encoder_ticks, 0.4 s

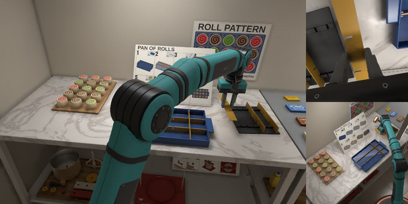R joints 38 21 75 0 83 -40, 696 -503 89, 1 -1 -100, -3 100 -1, 29. Base. Camera -149 -205 599, 85 4 -52, 6 -100 2
2484,2286,2902,2048,2996,1591,29,0,0,2048

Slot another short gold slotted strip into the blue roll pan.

2416,2196,3029,2046,2965,1673,0,0,0,2048
